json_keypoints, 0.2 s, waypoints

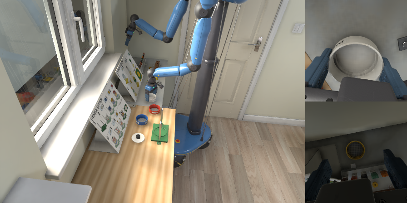R 504 -411 291, 28 -13 -95, -27 -96 5, 94. L 357 103 28, 0 -1 -100, -71 -71 0, 84. Base. Camera 597 1503 1076, -14 -78 -61, -99 15 4
{"right": {"points": [470.7, -395.4, 405.4, 519.4, -356.2, 288.2, 488.7, -465.8, 294.2]}, "left": {"points": [356.7, 103.4, 147.5, 320.3, 65.9, 27.7, 393.7, 139.5, 27.4]}, "base": [0.0, 0.0, 0.000]}

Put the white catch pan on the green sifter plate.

{"right": {"points": [473.8, -396.7, 371.2, 517.5, -354.8, 252.9, 487.0, -464.6, 257.8]}, "left": {"points": [357.2, 113.5, 183.0, 329.0, 78.0, 62.8, 386.8, 149.5, 63.3]}, "base": [0.1, 0.0, 0.000]}
